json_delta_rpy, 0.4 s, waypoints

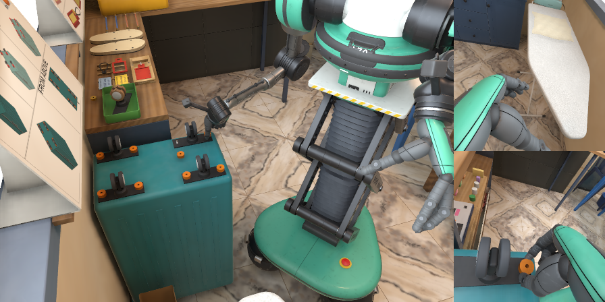R 196 -435 733, 12 -23 -97, -88 -47 0, 10, tips 12 27 124, 16 61 125, 7 44 68, -10 40 61, -21 39 55. L 483 211 1109, 59 -40 -70, -36 -91 21, 96, tips 15 12 123, 21 -106 124, 4 -106 125, -13 -107 122, -28 -104 102. Base. Camera 944 232 1568, -58 -45 -68, -60 80 -2

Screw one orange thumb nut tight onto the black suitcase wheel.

{"right": {"position": {"x": 1.8, "y": -0.4, "z": 0.1}, "rotation": {"roll": -0.1, "pitch": 0.3, "yaw": -19.1}, "grip": 0.09, "thumb": {"thumb_x": 0.2, "thumb_y": -0.6, "thumb_z": -0.1}, "index": {"index_x": -0.1, "index_y": 0.6, "index_z": -0.7}, "middle": {"middle_x": 0.0, "middle_y": 0.1, "middle_z": 0.0}, "ring": {"ring_x": 0.0, "ring_y": 0.0, "ring_z": 0.1}, "little": {"little_x": -0.4, "little_y": 0.1, "little_z": -0.2}}, "left": {"position": {"x": 0.1, "y": -0.3, "z": 0.4}}, "base": {"forward": 0.1, "left": 0.0, "turn_left": 0.0}}
